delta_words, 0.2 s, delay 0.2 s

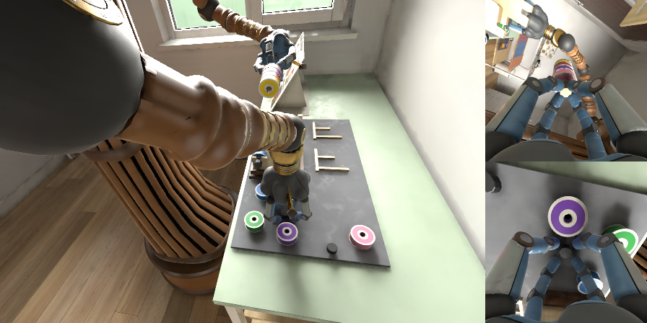R 62 574 411, 0 100 0, -70 0 71, 40, tips 0 -30 178, 30 0 178, 0 29 177, -30 0 178. L 65 265 724, -18 0 -98, 95 -26 -17, 16, tips 0 17 179, 18 0 178, 0 -18 179, -18 0 179. Base. Camera 602, -7 66 75, 99 11 0

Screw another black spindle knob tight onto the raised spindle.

R right 0 tipaway 0 close 3t500502501i498500501m500498502r503500502 L right 0 tipaway 0 close 15t502485491i489499494m500522487r513499493 B500500500
